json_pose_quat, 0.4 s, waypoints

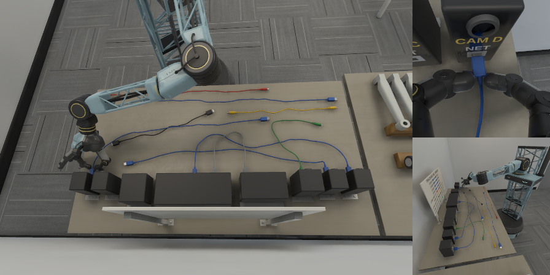R 486 -718 42, 46 -49 -74, -66 -75 8, 10, tips 0 -20 158, 30 118 162, 0 13 160, -30 116 164. Base. Camera 992 -383 976, -36 14 -92, 53 85 -7
{"arm": {"position": [0.486, -0.718, 0.042], "rotation": [0.164, 0.878, -0.317, 0.320], "gripper": 0.010, "thumb": [0.000, -0.020, 0.158], "index": [0.030, 0.118, 0.162], "middle": [0.000, 0.013, 0.160], "ring": [-0.030, 0.116, 0.164]}, "base": [0.000, 0.000, 0.000]}

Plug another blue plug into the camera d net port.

{"arm": {"position": [0.489, -0.720, 0.041], "rotation": [0.164, 0.878, -0.318, 0.319], "gripper": 0.000, "thumb": [0.000, -0.003, 0.149], "index": [0.030, 0.105, 0.171], "middle": [0.000, -0.011, 0.144], "ring": [-0.030, 0.104, 0.172]}}
